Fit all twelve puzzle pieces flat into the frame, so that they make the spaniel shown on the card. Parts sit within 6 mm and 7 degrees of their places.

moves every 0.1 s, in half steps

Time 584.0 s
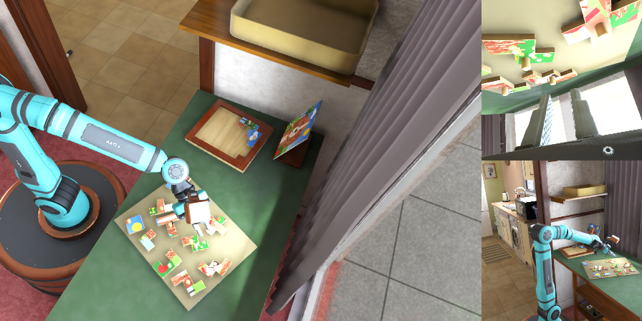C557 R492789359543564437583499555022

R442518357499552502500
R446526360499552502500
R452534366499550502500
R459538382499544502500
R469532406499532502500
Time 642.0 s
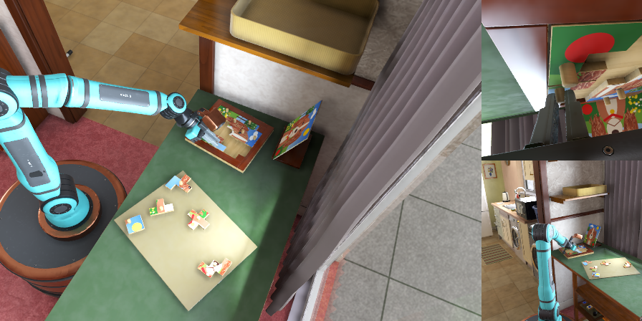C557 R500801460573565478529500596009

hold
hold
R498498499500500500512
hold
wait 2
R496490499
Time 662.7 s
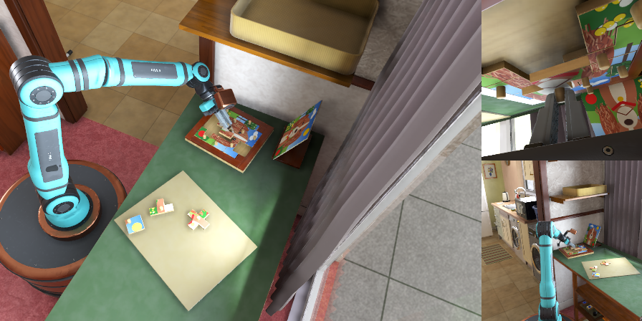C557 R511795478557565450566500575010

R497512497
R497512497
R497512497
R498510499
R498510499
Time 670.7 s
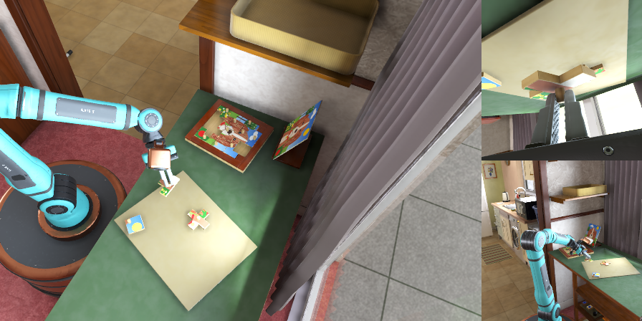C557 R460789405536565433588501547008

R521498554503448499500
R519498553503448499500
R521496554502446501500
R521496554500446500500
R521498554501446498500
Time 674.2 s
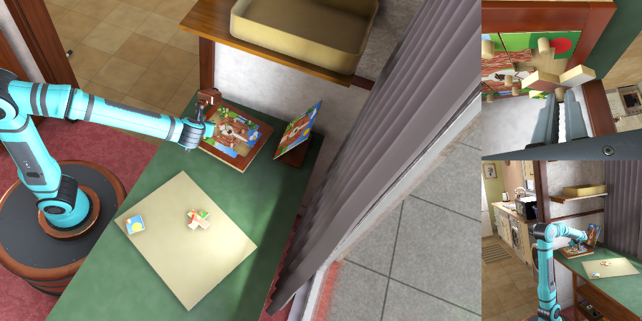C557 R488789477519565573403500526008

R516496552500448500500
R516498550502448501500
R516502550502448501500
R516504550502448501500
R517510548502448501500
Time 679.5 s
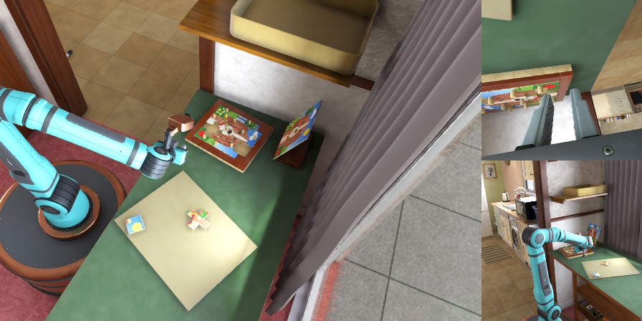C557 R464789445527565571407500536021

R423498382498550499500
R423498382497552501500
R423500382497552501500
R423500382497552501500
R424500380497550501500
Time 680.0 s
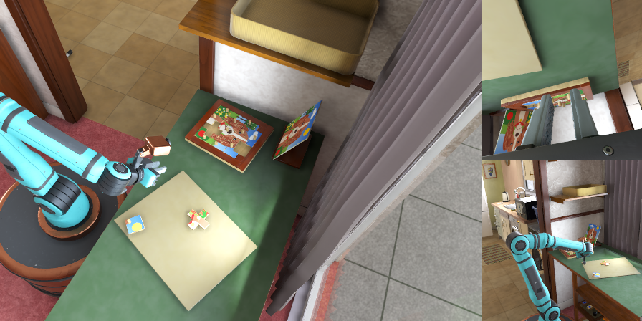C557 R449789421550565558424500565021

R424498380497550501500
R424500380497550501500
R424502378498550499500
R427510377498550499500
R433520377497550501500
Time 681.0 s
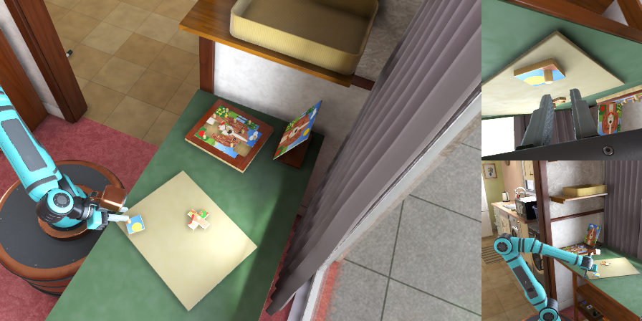C557 R425797378574565519476500597021

hold
R498502493
hold
hold
R502504501
R504510501
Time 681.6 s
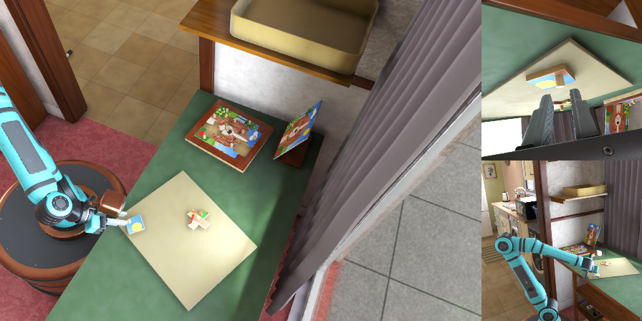C557 R425798376574565517478500598021

R510520501
R514526503
R514526503
R511520504498500499500
hold
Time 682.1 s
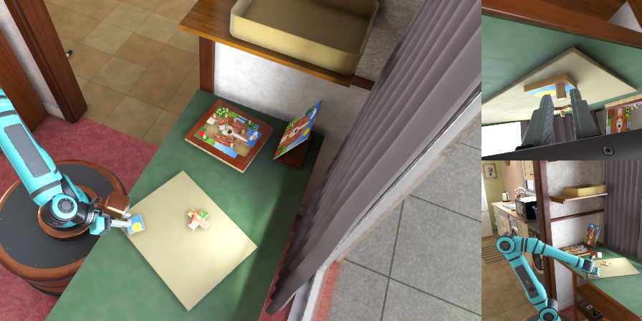C557 R428803376574565517478500598021

hold
R500500500
hold
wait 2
R498500499500500500478
hold
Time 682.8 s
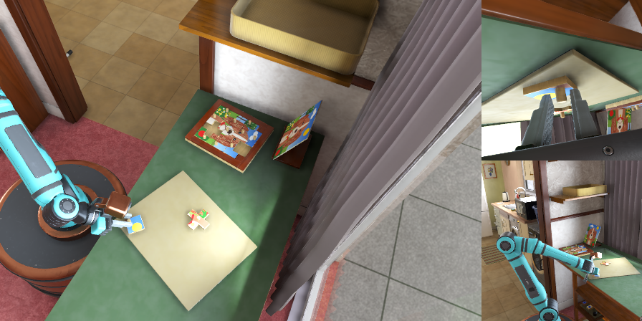C557 R428803376574565516478501598015

hold
hold
R500496500
R500484500
R499464502
R506434506500506500500
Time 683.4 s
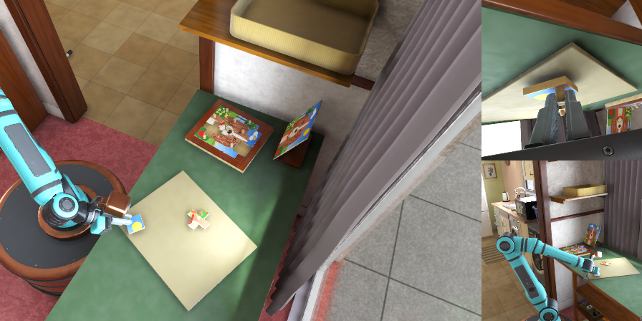C557 R428802376574565516478501598010

R516412516500512500500
R535422534500518500500
R553446548501520498500
R566470559501522498500
R574486562501522498500
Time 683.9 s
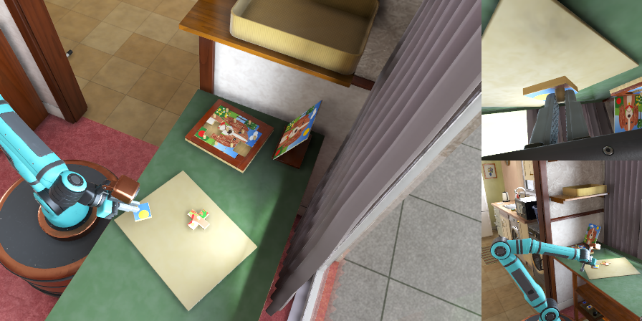C557 R437789384575566507491500600010

R575492565501522498500
R575496565501520498500
R574498566501520498500
R576498567501520498500
R574498566499520497500
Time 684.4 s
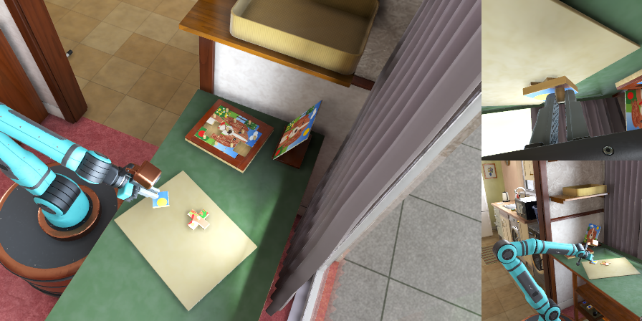C557 R452789397575566496505500600010

R572498566499520497500
R569496563501518498500
R569496563501518498500
R569496563501518498500
R571496563501520498500
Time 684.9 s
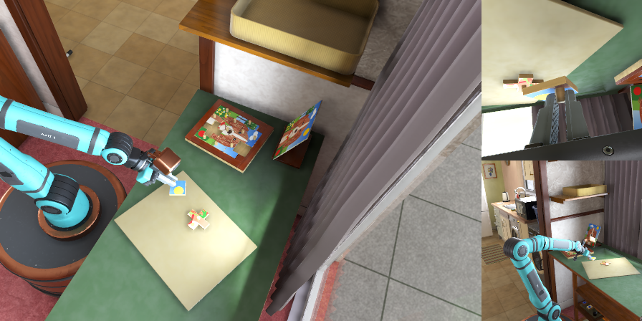C557 R466789409574566486518501598010

R574496566501520498500
R584498574501524498500
R595496585501526498500
R603498592501530498500
R606496595499530497500
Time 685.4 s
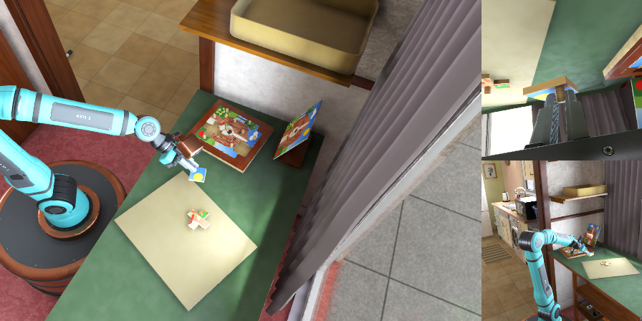C557 R484789424570566473535501594010

R606496595499530497500
R606496595499530497500
R606498595501530498500
R606498595501530498500
R606498595501530498500
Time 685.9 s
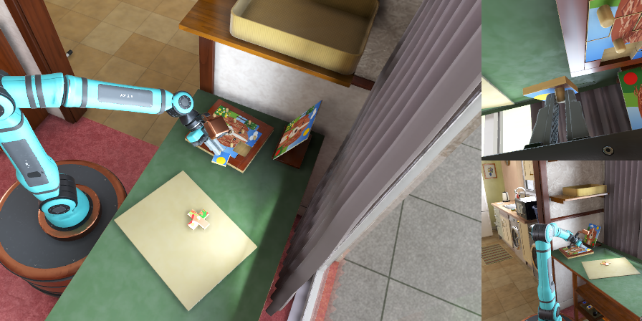C557 R505789443564565459554501584010

R605500594500530500500
R598510588500528500500
R588522580500524500500
R566530559500518500500
R544532539501512498500
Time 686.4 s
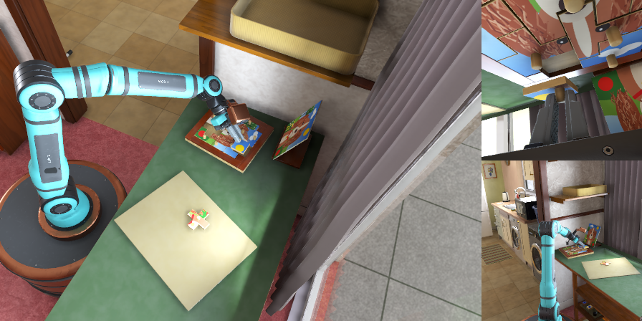C557 R522792458556566449567501575010

R521522518
hold
hold
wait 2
R498500499
R498504499500502500500
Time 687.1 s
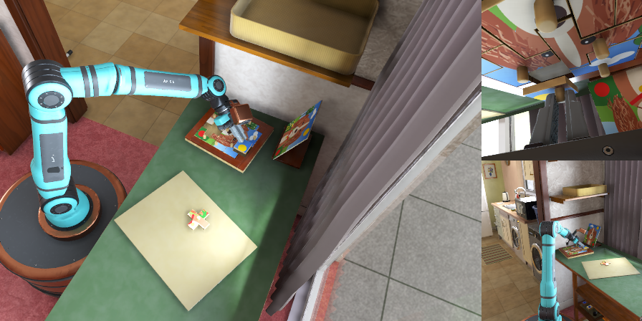C557 R525795461555565448569500573010

R499510497
R499512497
R497512497
R496512499
R496510499
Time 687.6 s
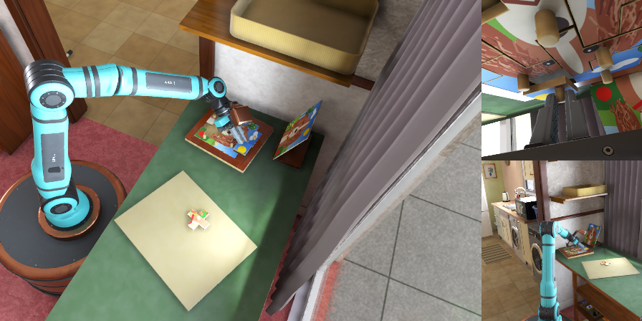C557 R525797460554565447569500572010

R498510499
hold
R498504499
R498504499
R498504499
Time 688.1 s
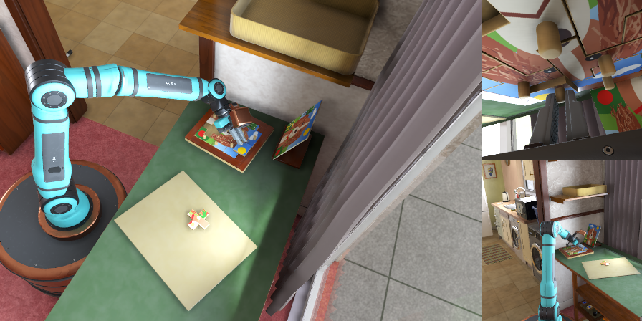C557 R525799461554565447569500572010

R499506497
R499508497
R499508497
hold
hold
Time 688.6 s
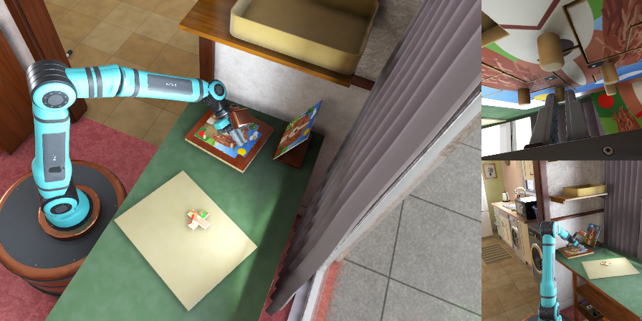C557 R525801460554565447569500572010

hold
R498500499500500500512
hold
hold
hold
R496490499
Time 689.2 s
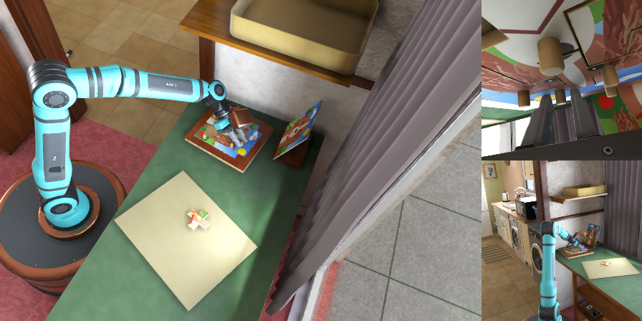C557 R525802461554565447569501572022

R496476501500502500500
R491456497500506500500
R480432484500514500500
R466428458500522500500
R451442423500530500500
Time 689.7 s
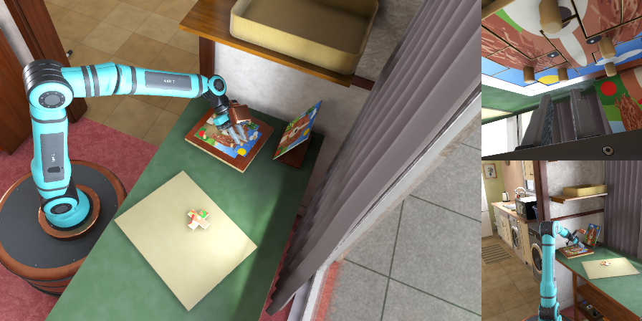C557 R523793459551565444573501568022

R439468391500536500500
R435486373500540500500
R433494366498540499500
R431496365498540499500
R429498365498540499500
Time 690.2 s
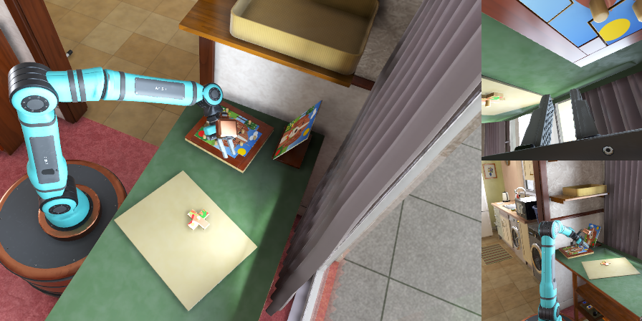C557 R511790436536565433588501548022

R429496365500542500500
R430500363500542500500
R432502363500542500500
R433510364500540500500
R435518365499540502500
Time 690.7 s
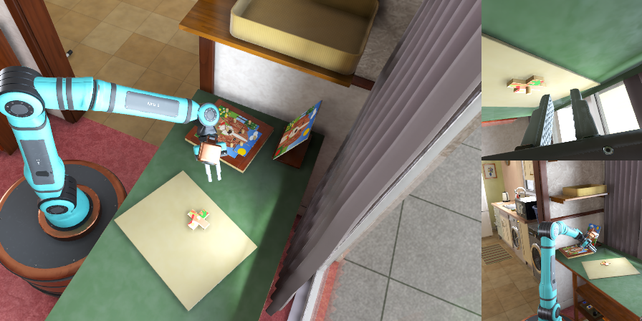C557 R498790409516565426598500522022

R440526371497540501500
R444532376497538501500
R453534394498532499500
R464528417500524500500
R475520445500516500500
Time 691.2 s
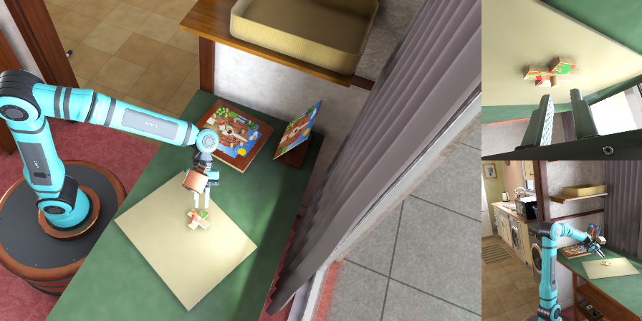C557 R487796386499565424600500498022

R485510469
hold
hold
hold
hold
R499504496
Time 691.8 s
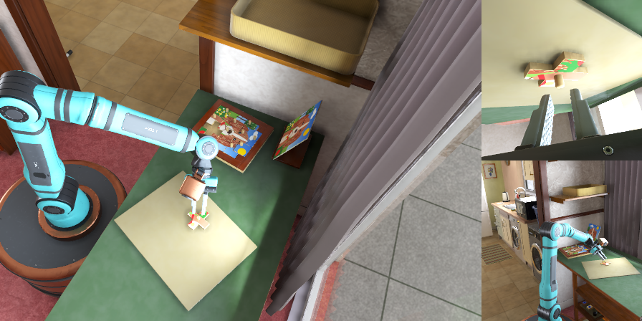C557 R486798383496565424600500494022

R498510493
R498518487
R497524484
R497524484
R498520489
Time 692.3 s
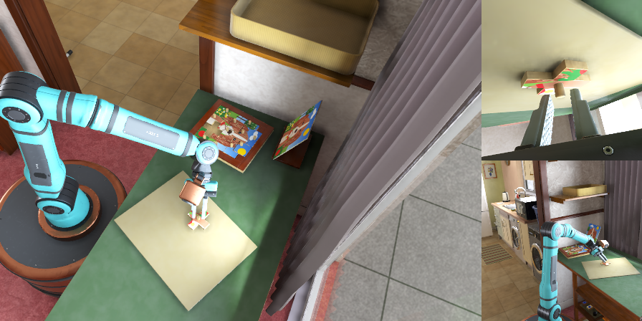C557 R486802380496565424600500495022

R498512493
hold
hold
hold
hold
R498498499500500500478
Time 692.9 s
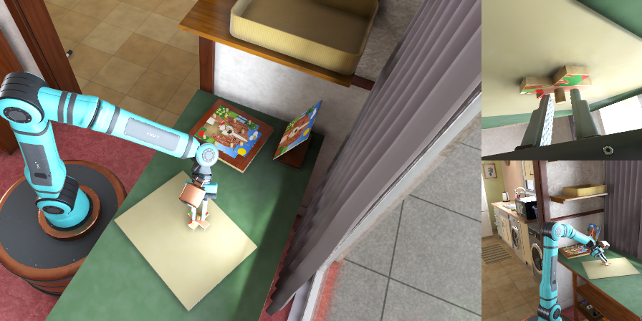C557 R486803379496565424600500495022

hold
hold
hold
R498490499
R498474499500498500500
R497454501500490500500
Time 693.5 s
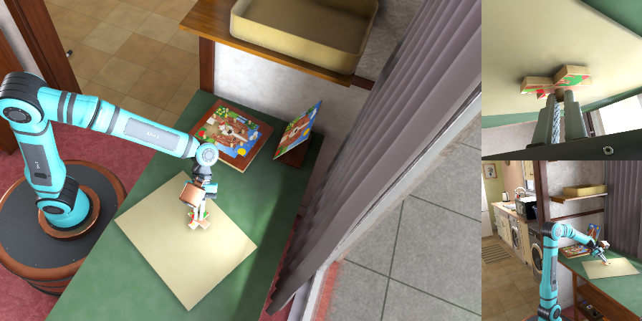C557 R486802379496565424600501495007

R499438504500478500500
R500432511500466500500
R502438518498456499500
R504450531499452497500
R504466542501448498500
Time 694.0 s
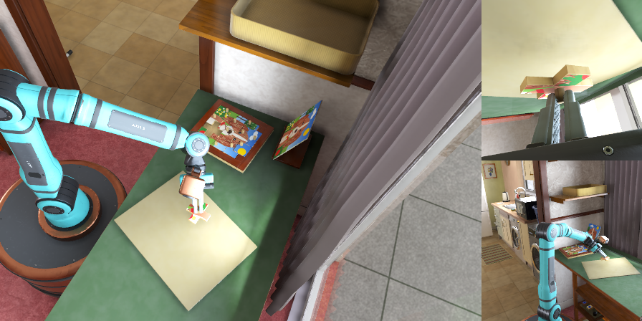C557 R486791382512565425599501516007

R505478551501448498500
R504488554500448500500
R505494557501448498500
R505498559500448500500
R505498559501448498500
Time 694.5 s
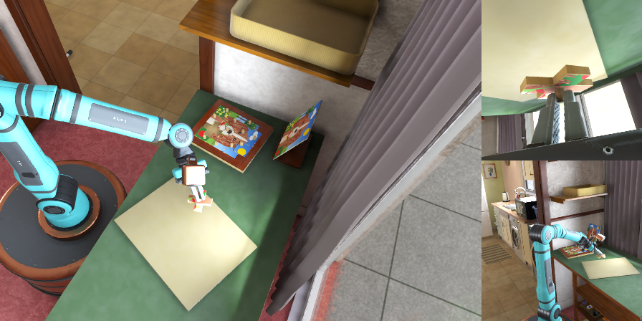C557 R488789392538565434587501550007

R505498559500448500500
R505496559503448499500
R505498559503448499500
R505496559503448499500
R505498559501448498500
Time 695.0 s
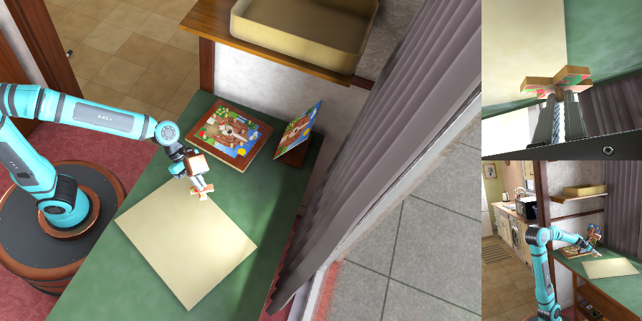C557 R489789404558565451564500577007

R505498559500448500500
R505498559500448500500
R505496559501448498500
R504496561503448499500
R505498559503448499500
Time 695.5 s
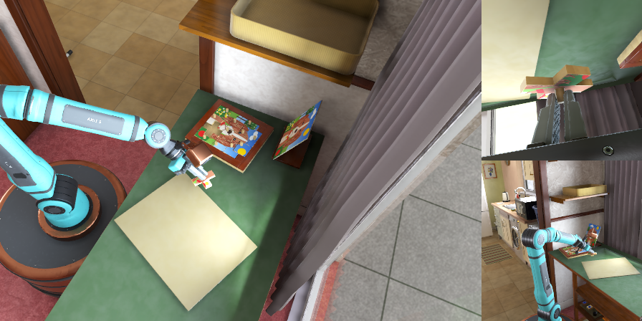C557 R490789415571565471537501593007

R503498556502450501500
R502496554500452500500
R504496550501454498500
R502496547501458498500
R503496546501460498500
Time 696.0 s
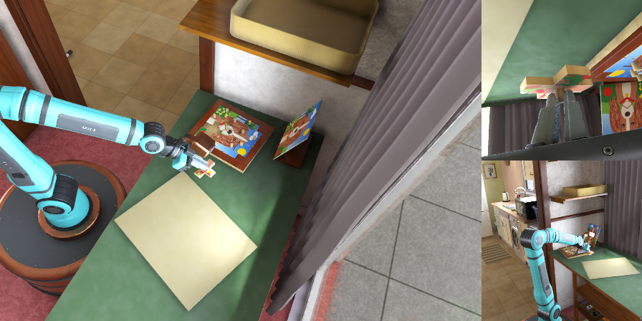C557 R491789425576565496504500600007

R502496547501460498500
R502496547500458500500
R503496552500454500500
R503496556501452498500
R504494561503448499500
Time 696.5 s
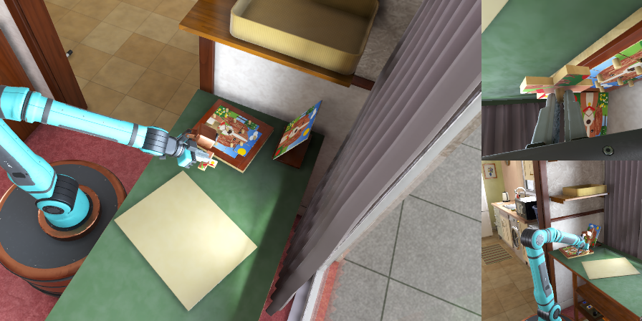C557 R492789436573566520473501596007

R503494563503448499500
R502496560503446499500
R502496560501448498500
R500496559501448498500
R502496560500448500500
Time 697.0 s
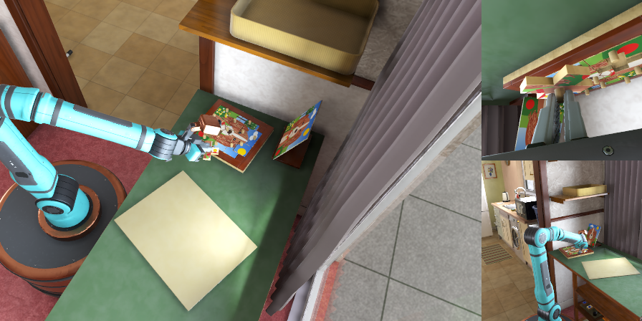C557 R493789448562565544442501581007

R500498559502446501500
R500498559502446501500
R500498559502446501500
R500498559500448500500
R501498558500448500500
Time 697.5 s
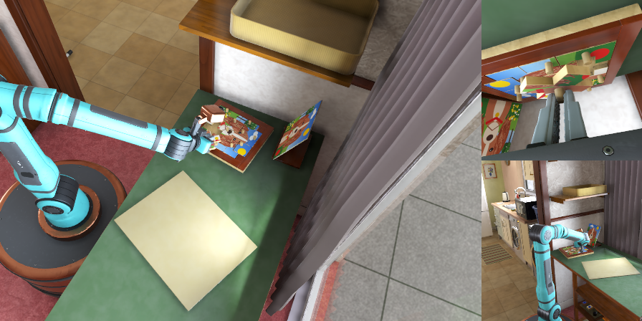C557 R493789460542565563417501555007

R501498558500448500500
R499498557502448501500
R499500557502448501500
R499504557500448500500
R500508555500448500500
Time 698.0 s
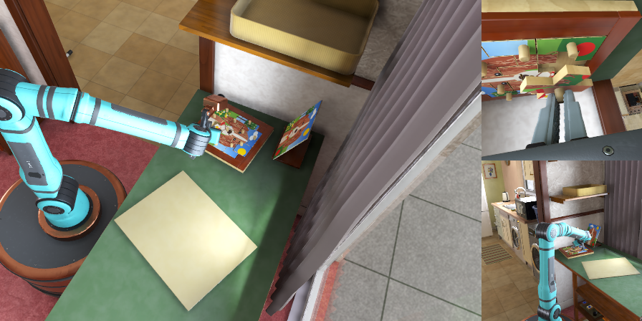C557 R494789471518565574403501523007

R500514553500450500500
R500520549502454501500
R499526540501464503500
R500526530502474501500
R498518516500484500500
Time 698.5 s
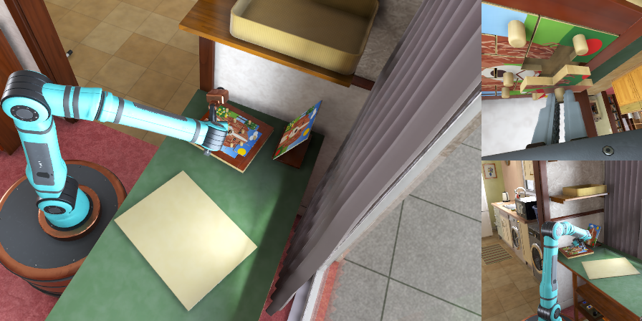C557 R494793480496565576400500494007

R497508508500492500500
hold
R498498499
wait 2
R498498499
R498502499
R497508501
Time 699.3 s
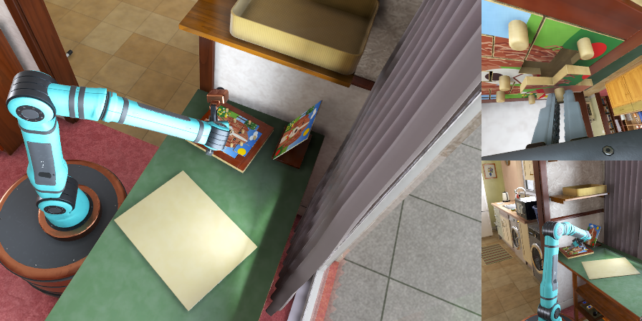C557 R494795481493565576400500491007

R499512502
R500512500
R498512499
R498512499
R496512499
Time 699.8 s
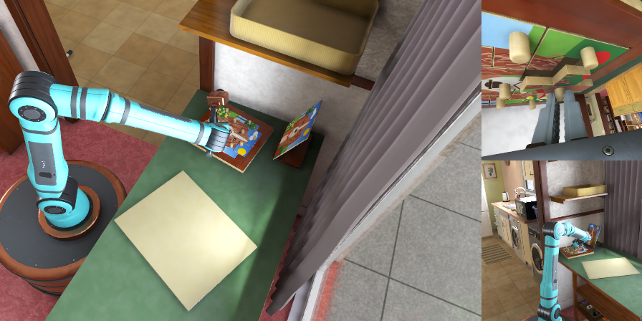C557 R494798482493565576400500491007

R498510499
hold
R498504499
R498502499
R498504499
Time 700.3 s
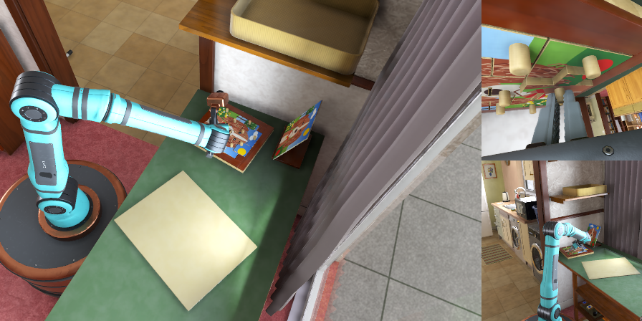C557 R494800482493565576400500491007

R499506497
R499508497
R499506497
hold
R498500499
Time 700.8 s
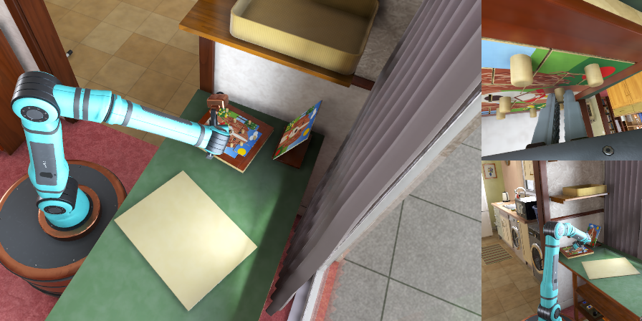C557 R494801481493565576400500491007

hold
hold
R498498499
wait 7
R498498499500500500515
hold
hold
hold
R498494499
